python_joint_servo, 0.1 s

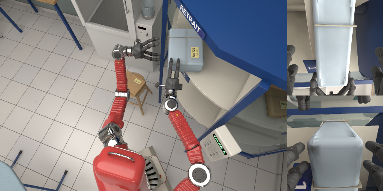R joints 112 -14 -86 76 23 -34 84, 501 400 1325, 53 85 0, 0 0 100, 98, tips 18 -57 147, 18 57 147, -18 57 147, -18 -56 147. L joints 39 46 45 102 -91 84 -22, 476 542 1323, 89 -44 8, -7 4 100, 126, tips 18 74 147, 18 -74 147, -18 -74 147, -18 74 147. Torso joints 421. Camera 169 -59 2206, 12 39 -91, 91 -41 -6
right.servo_j([1.963, -0.249, -1.507, 1.328, 0.395, -0.589, 1.472])
right.gripper.move(0.098)
right.move_thumb(0.018, -0.057, 0.147)
right.move_index(0.018, 0.057, 0.147)
right.move_middle(-0.018, 0.057, 0.147)
right.move_ring(-0.018, -0.056, 0.147)
left.servo_j([0.685, 0.808, 0.783, 1.772, -1.581, 1.466, -0.391])
left.gripper.move(0.126)
left.move_thumb(0.018, 0.074, 0.147)
left.move_index(0.018, -0.074, 0.147)
left.move_middle(-0.018, -0.074, 0.147)
left.move_ring(-0.018, 0.074, 0.147)
torso.move(0.421)

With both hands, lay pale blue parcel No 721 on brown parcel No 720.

right.servo_j([1.962, -0.248, -1.507, 1.329, 0.394, -0.588, 1.472])
right.gripper.move(0.095)
right.move_thumb(0.018, -0.053, 0.147)
right.move_index(0.018, 0.055, 0.147)
right.move_middle(-0.018, 0.054, 0.147)
right.move_ring(-0.018, -0.053, 0.147)
left.servo_j([0.693, 0.805, 0.762, 1.774, -1.583, 1.456, -0.387])
left.move_thumb(0.018, 0.071, 0.147)
left.move_index(0.018, -0.071, 0.147)
left.move_middle(-0.018, -0.070, 0.147)
left.move_ring(-0.018, 0.070, 0.147)
